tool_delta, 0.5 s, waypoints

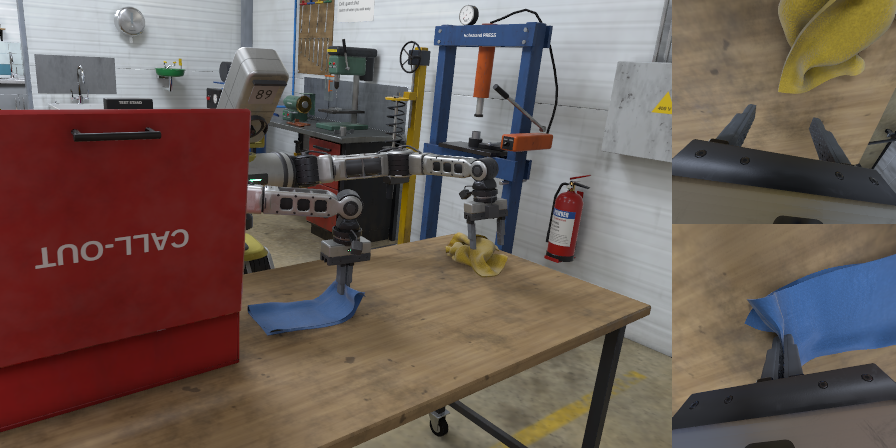R 45 520 1214, 0 100 0, -89 0 -45, 3. L 452 467 1465, 14 98 -10, 96 -11 26, 76. Base. Camera 573, 1 28 96, 100 -5 0

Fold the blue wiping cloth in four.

R501524472504500500497 L500500500 B500500500
